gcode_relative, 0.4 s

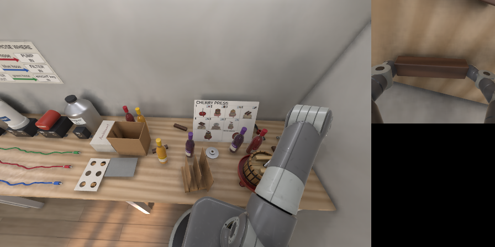R 682 -364 30, 11 -17 -98, 82 57 0, 103, tips 0 -67 176, 30 113 166, 0 60 178, -30 113 166. Base. Camera 14 181 841, 61 21 -76, 32 -95 0

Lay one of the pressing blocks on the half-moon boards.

G91 G1 X-0.6 Y-0.1 Z69.4 A0.0 B0.0 C0.0 S88.3
M100 (index) 0.0 -10.1 5.8
M100 (ring) 0.0 -10.0 5.7
